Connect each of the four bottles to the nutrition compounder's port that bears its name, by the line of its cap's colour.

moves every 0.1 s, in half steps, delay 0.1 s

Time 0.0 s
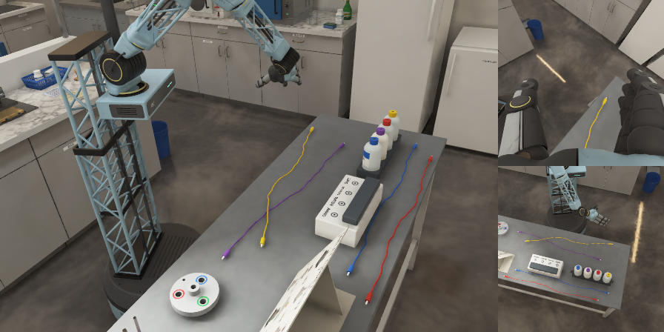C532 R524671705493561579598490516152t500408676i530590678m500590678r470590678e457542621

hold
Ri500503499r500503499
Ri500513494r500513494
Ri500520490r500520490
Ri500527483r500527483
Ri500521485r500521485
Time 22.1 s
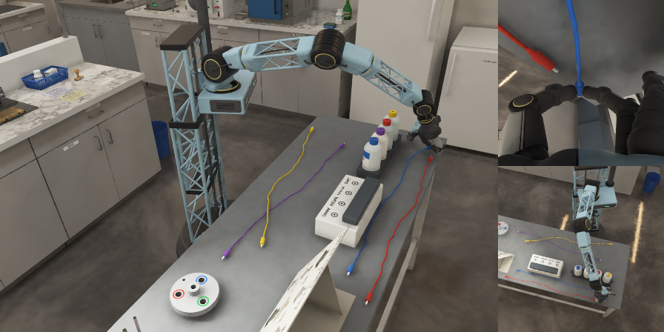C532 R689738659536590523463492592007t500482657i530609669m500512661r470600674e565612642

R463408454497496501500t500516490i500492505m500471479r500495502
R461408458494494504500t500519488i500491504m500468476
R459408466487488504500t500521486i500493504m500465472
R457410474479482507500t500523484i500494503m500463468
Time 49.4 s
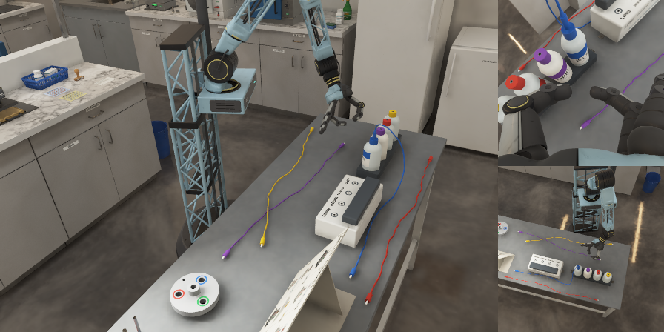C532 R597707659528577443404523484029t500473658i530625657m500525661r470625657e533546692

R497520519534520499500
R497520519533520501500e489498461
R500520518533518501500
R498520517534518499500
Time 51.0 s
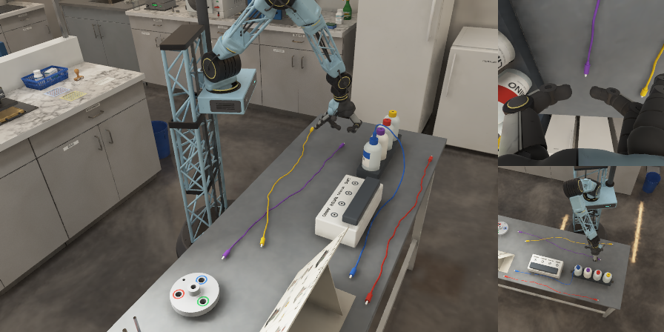C532 R595726679517596523420500560029t500473658i530625657m500525661r470625657e524566632

R495554513523512498500
R498556508514506498500
R496544503504502500500
R496524503
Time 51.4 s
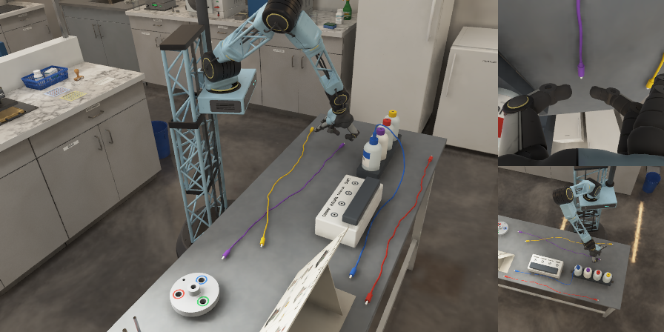C532 R595737681520592534425492565029t500473658i530625657m500525661r470625657e526578622

hold
hold
R500500500
R501504503
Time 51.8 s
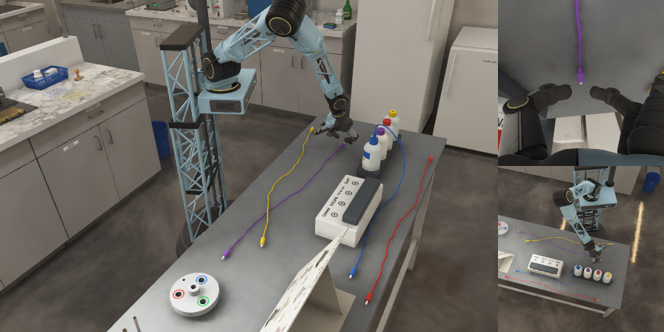C532 R595738681520592534425492565029t500473658i530625657m500525661r470625657e527578622

R503516504500496500500
R502532505500492500500
R502544505500490500500
R504546506500492500500
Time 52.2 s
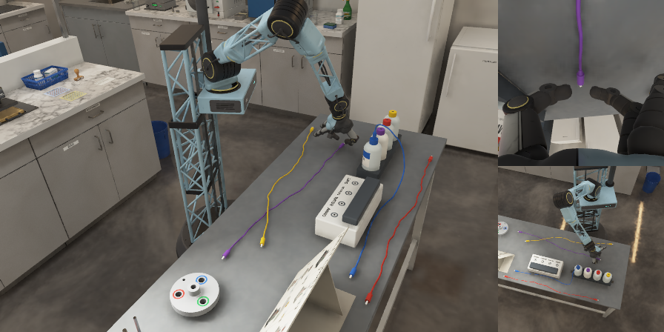C532 R595743682519592535422492562029t500473658i530625657m500525661r470625657e531584621

R501538503500496500500
R500526500
R496518500
R496516500
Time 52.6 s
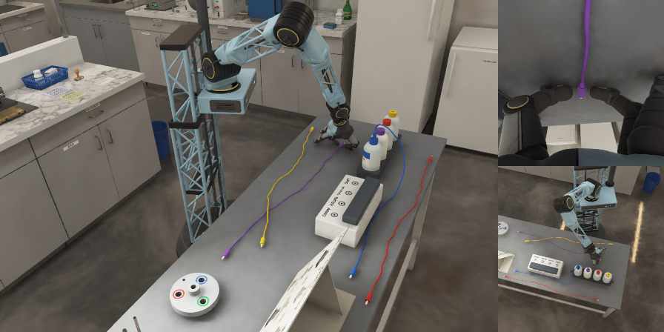C532 R596749683519592535420493560028t500474655i530625657m500525660r470625657e534587621

R496516498t500497504
hold
Rt500499504m500499500
Rt500503503m500495500
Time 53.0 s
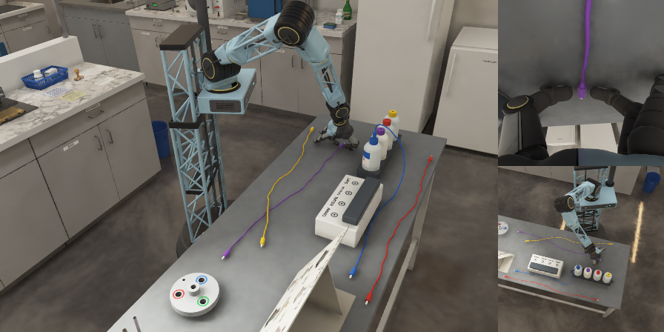C532 R596749683518592535420494560028t500474655i530625657m500525660r470625657e534587622

hold
hold
Rt500501503m500496501
Rm500496501
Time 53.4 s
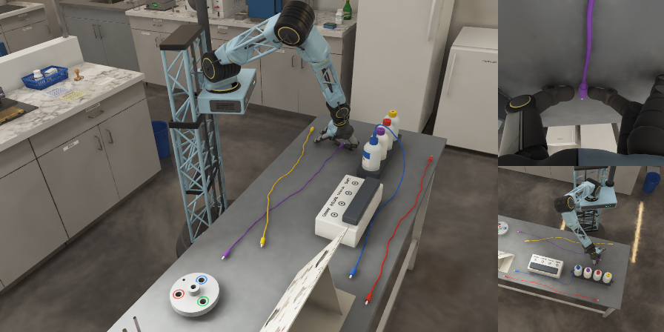C532 R596749682518592534420494560019t500477655i530625656m500520659r470625657e534587622

Rm500496501
R494516504t500501503m500496501
Rt500502503m500496501
Rm500496501
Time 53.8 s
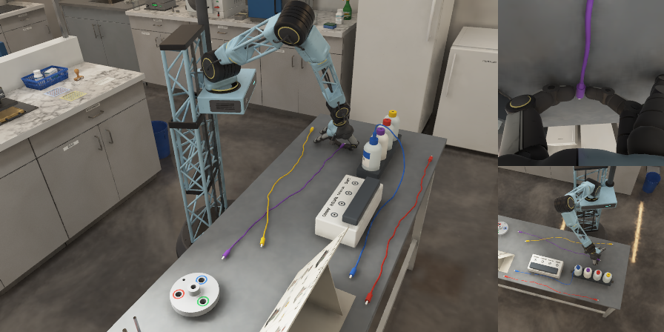C532 R596749682518592534420494560013t500479655i530625656m500515659r470625657e534587622

Rt500502503m500496501
Rt500498503m500501501
Rt500499502i500498502m500498499r500499501
Rt500501501i500494505m500495497r500493506
Rt500503500i500493506m500492496
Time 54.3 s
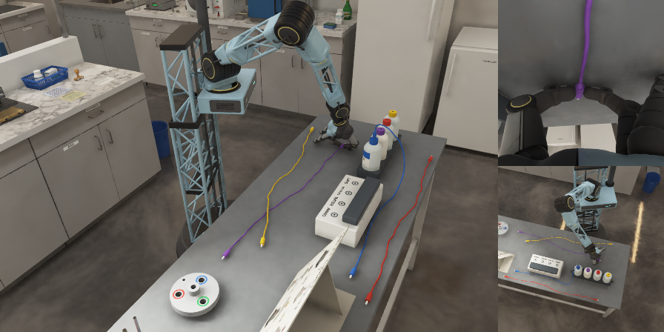C532 R596749682518592534420493560010t500479654i530625657m500513658r470623659e534587622

Rt500503501i500492507r500492506
Rt500503501m500492497r500492506
Rr500492506
Rt500504501i500490508r500492505
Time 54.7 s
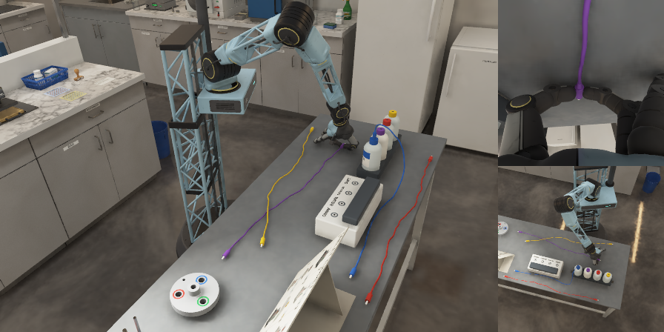C532 R596749683517592535420492560009t500480654i530623658m500512658r470613666e534588621

R496514500i500490508r500492505
R497510501t500508499m500487493r500492505
R497500501t500515495i500492506m500476485r500493504
R498482499t500521489m500468475
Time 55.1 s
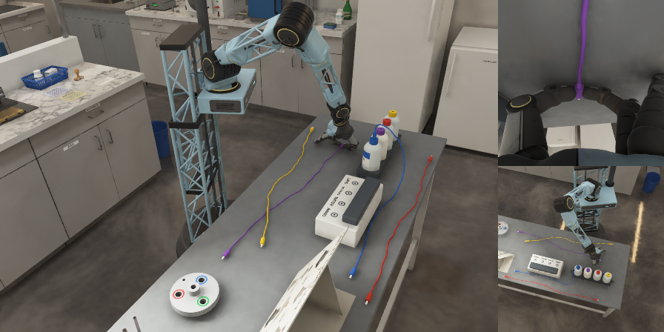C532 R595749683517592535420492560008t500480655i530620661m500511659r470603672e533588620

R501452498499500497500t500521488i500492506m500467474r500495502
R504428496492496498500t500523487i500492506m500465472r500495502
R511430488480488499500t500520489i500492505m500469477r500493503
R518444482473484500500t500517491i500492505m500472481r500492504
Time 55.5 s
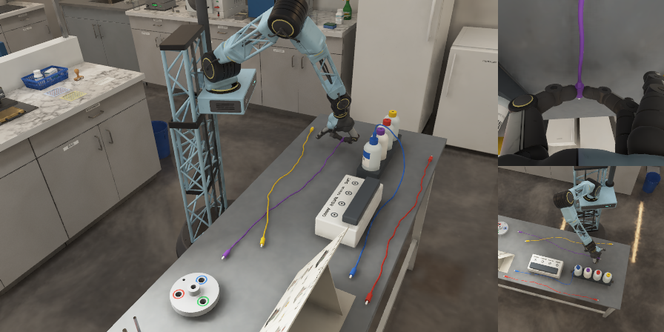C532 R596736681517594529418497557007t500482657i530610668m500512661r470597675e529576626

R522454478468482502500t500517490i500492505m500471479r500495502
R522460475466482501500t500519488i500492505m500468475r500499501
R521464477466482501500t500521486i500492504m500466472r500502499
R521466477466482501500t500523484i500495502m500464469
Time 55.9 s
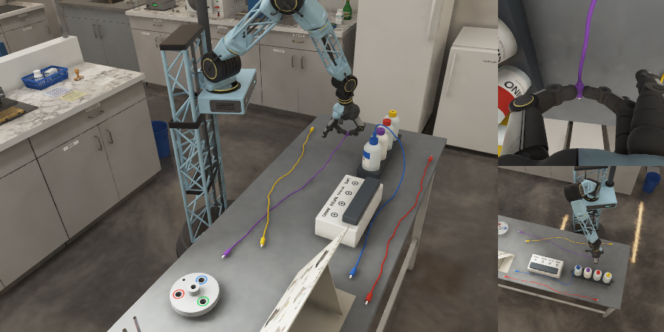C532 R601728675514599509411509545007t500482657i530600674m500512661r470593677e532562646

R522464475464482500500i500497501
R523464476464482500500i500496501
R522464478464482500500
R522466475464482500500
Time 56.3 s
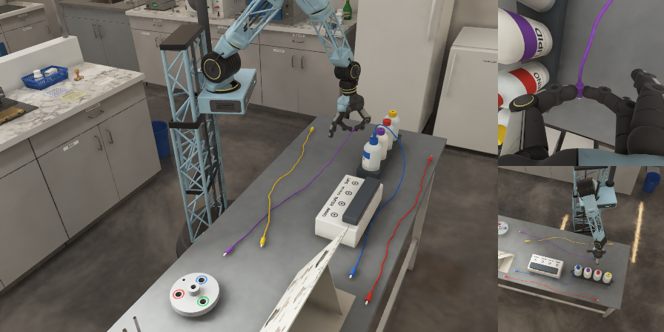C532 R606720669515598486406518528007t500482657i530594676m500512661r470594676e535554665

R522464475464482500500
R521466477465482503500
R521466477465482503500
R520468474464482500500
